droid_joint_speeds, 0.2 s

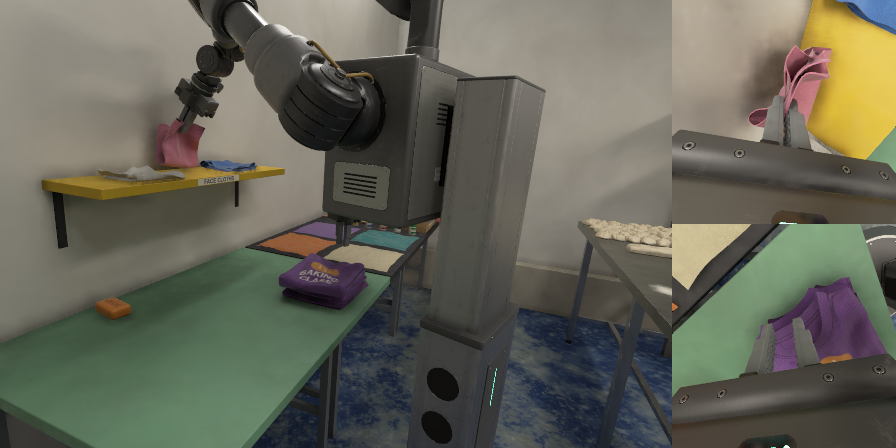R joints 94 35 -121 123 -64 -12 90, 412 -252 119, 0 0 -100, -99 11 0, 22. L joints 128 1 -128 72 -65 13 -94, 709 132 455, 53 17 -83, -79 -24 -56, 4. Torso joints 776. Base. Camera -348 716 467, 62 -75 -23, -76 -64 6

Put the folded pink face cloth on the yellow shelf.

[0.00, 0.00, 0.00, 0.00, 0.00, 0.00, 0.00, 0.80, -0.11, 0.06, 0.02, 0.31, 0.07, -0.37, 0.26, 1.00, 0.000, 0.000, 0.000, 0.00]
